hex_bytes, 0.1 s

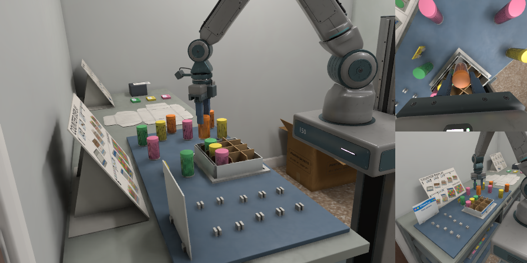R 5 310 1045, 0 100 -1, 45 0 89, 40. Camera 467, -2 32 95, 100 5 0

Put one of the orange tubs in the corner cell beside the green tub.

8007FE808800800800A7C
